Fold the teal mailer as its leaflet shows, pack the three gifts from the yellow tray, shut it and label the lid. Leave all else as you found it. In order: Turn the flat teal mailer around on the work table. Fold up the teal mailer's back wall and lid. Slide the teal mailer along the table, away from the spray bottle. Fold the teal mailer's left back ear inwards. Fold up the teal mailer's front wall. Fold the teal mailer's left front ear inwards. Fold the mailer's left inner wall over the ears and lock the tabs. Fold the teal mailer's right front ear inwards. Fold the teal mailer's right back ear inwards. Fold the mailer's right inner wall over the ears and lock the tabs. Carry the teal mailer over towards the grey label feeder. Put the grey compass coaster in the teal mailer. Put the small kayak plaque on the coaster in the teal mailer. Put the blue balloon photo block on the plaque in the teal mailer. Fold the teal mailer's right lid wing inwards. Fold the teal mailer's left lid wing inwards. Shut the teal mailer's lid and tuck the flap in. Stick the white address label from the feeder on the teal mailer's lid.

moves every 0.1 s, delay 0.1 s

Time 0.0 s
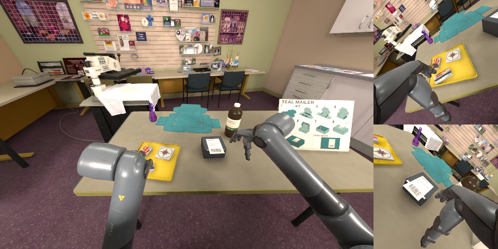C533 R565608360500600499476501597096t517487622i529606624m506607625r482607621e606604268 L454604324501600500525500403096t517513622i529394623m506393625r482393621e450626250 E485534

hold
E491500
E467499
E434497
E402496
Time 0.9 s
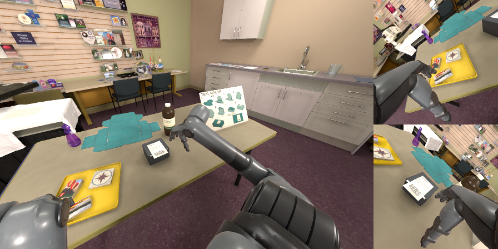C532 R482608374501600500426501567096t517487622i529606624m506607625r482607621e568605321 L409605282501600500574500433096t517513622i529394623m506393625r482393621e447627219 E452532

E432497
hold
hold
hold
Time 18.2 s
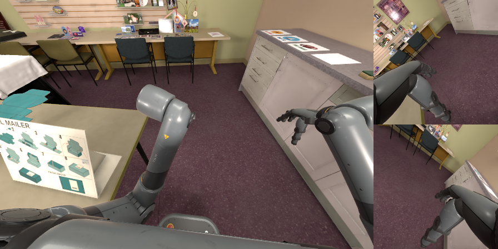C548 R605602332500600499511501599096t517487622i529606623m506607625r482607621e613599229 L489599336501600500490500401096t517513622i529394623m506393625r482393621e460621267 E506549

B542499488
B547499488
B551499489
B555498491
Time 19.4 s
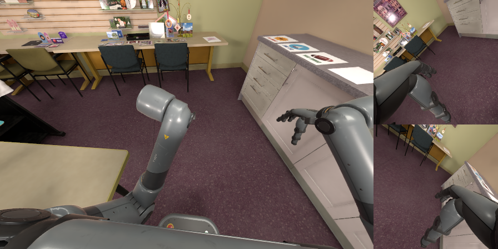C548 R605602332500600499511501599096t517487622i529606623m506607625r482607621e612599227 L489599336500600500490500401096t517513622i529394623m506393625r482393621e459622264 E506549

B573498502
B572499503
B570499504
B567499503
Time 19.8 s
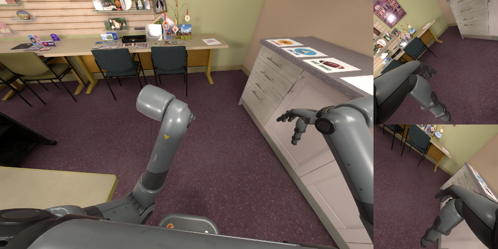C548 R605603331500600499511501599096t517487622i529606623m506607625r482607621e612599227 L489599336500600500490500401096t517513622i529394623m506393625r482393621e459621264 E506549

B565499502
B563499502
B559499502
B555499502
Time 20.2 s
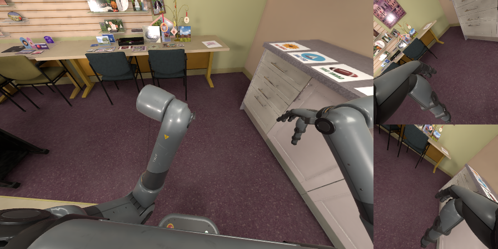C548 R605603331500600499511501599096t517487622i529606623m506607625r482607621e612599227 L489599336500600500490500401096t517513622i529394623m506393625r482393621e459621265 E506549

B551500502
B546500502
B542500502
B537500502
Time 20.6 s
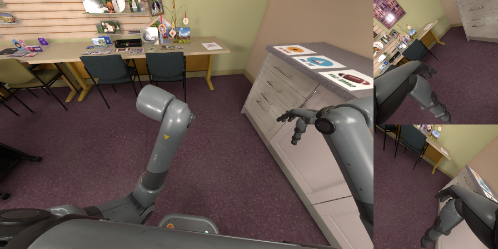C548 R605603331500600499511501599096t517487622i529606623m506607625r482607621e613599228 L489599336500600499490500401096t517513622i529394623m506393625r482393621e459621265 E506549

B531500502
B525500502
B519500502
B513500501
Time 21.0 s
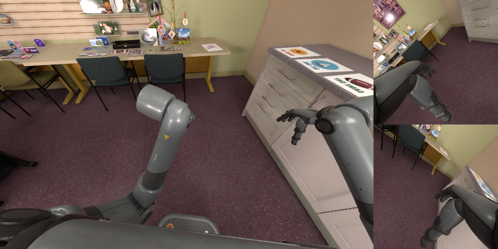C548 R605603331500600499511501599096t517487622i529606623m506607625r482607621e613599229 L489599336500600499490499401096t517513622i529394623m506393625r482393621e460621267 E506549

B507500501
B503500501
B504500506
B509500514
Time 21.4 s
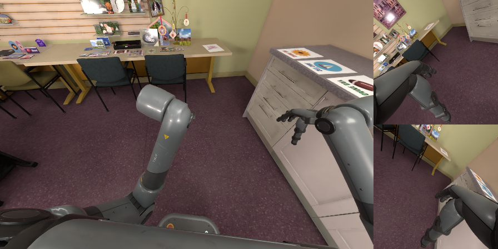C548 R605602332500600499511501599096t517487622i529606623m506607625r482607621e613599231 L489599336500600500490500401096t517513622i529394623m506393625r482393621e460622268 E506549

B515500525
R499501503 B521500535
L499501502 B525501544
R499500501 B529501553
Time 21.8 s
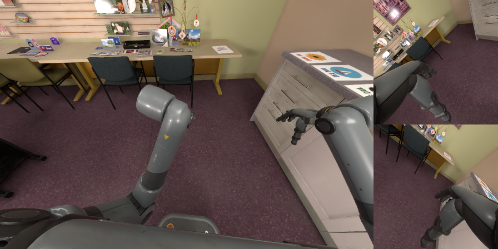C548 R605602332500600500511500599096t517487622i529606623m506607625r482607621e613599228 L489599336500600500490500401096t517513622i529394623m506393625r482393621e460622267 E506549

R498500501 L498500500 B533502560
B537503567
B540503572
B543503574
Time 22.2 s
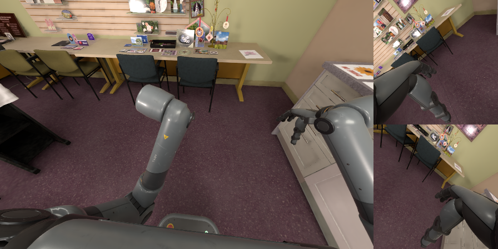C548 R605602332500600500511500599096t517487622i529606623m506607625r482607621e612599226 L488599336500600500490500401096t517513622i529394623m506393625r482393621e460622267 E506549

L499500500 B545504577
B546504581
B548504581
B549505581
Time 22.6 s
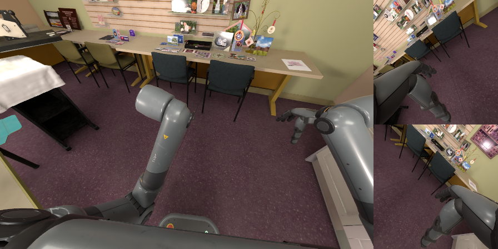C548 R605603332500600499511501599096t517487622i529606623m506607625r482607621e613599225 L488599336500600500490500401096t517513622i529394623m506393625r482393621e460622267 E506549

B548505581
B547505578
B546504573
B544504570
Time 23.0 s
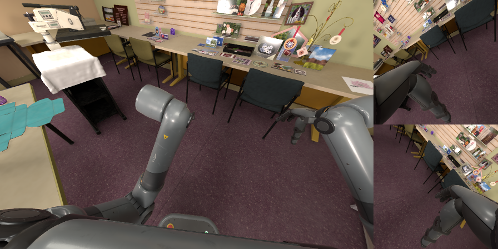C548 R605603332500600499511501599096t517487622i529606623m506607625r482607621e613599225 L488599336500600500490500401096t517513622i529394623m506393625r482393621e461622266 E506549

B541504566
B538503562
B534503555
B530503549
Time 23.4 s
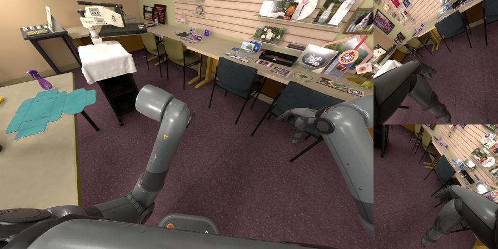C548 R605603332500600499511501599096t517487622i529606623m506607625r482607621e613599226 L488599336501600499490499401096t517513622i529394623m506393625r482393621e460622266 E506549

B526502542
B522502533
R501499498 L501499499 B517502526
B512502518
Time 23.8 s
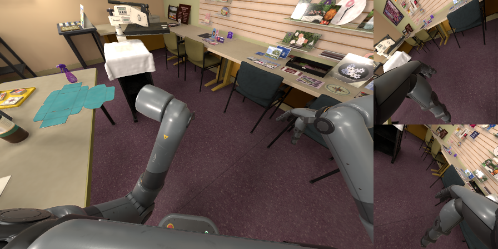C548 R605603332500600499511501599096t517487622i529606623m506607625r482607621e613599229 L488599336501600499490500401096t517513622i529394623m506393625r482393621e460622267 E506549

R501499498 L501499498 B507501509
hold
hold
hold
